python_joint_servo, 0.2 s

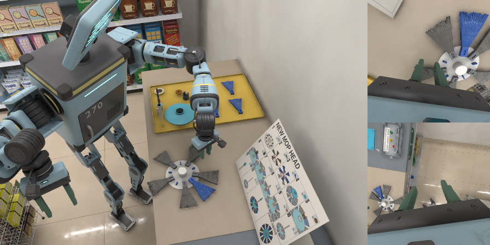R joints 135 73 -89 111 -89 104 -121, 437 -423 356, 32 -14 -94, -39 -92 0, 60. L joints 109 23 -106 77 -85 75 37, 554 132 79, 0 0 -100, -29 -96 0, 26. Torso joints 478. Base. Camera 966 -489 1073, -44 53 -73, 80 60 -5
right.servo_j([2.362, 1.269, -1.547, 1.935, -1.562, 1.816, -2.112])
right.gripper.move(0.060)
left.servo_j([1.898, 0.399, -1.854, 1.351, -1.476, 1.313, 0.639])
left.gripper.move(0.026)
torso.move(0.478)
base.move(0.000, 0.000, 0.000)

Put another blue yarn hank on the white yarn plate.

left.servo_j([1.904, 0.552, -1.858, 1.426, -1.487, 1.320, 0.486])
